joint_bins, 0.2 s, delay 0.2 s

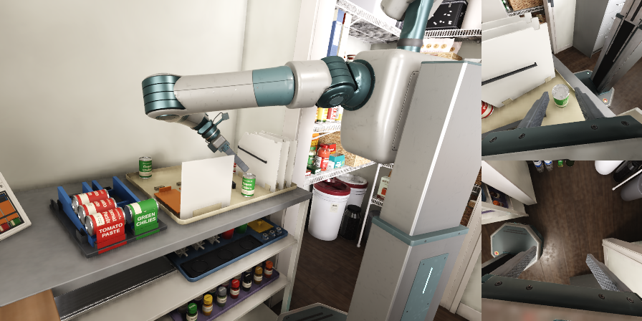R joints 21 109 -53 139 -102 56 -140, 278 -497 143, 0 0 -100, 0 -100 0, 128. L joints 48 77 -68 112 -56 65 98, 410 310 132, -17 -71 -68, -98 17 7, 66. Torso joints 763. Base. Camera -527 752 467, 87 -40 -29, -39 -92 10

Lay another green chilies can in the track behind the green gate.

128 128 128 128 128 128 128 255 127 126 128 128 128 127 127 132 128 128 128 128
